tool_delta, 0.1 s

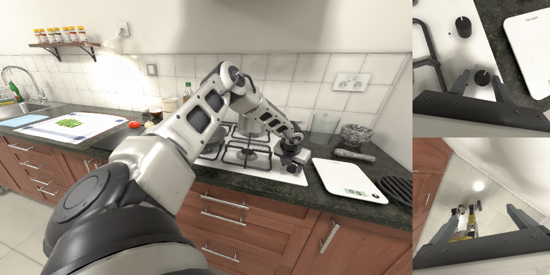R 450 139 -210, 0 100 0, 45 0 -89, 110. L 347 395 514, 38 87 31, 65 -2 -76, 52. Camera 424, 0 46 89, 100 0 0

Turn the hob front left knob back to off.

R500500500 L500500501491500517500
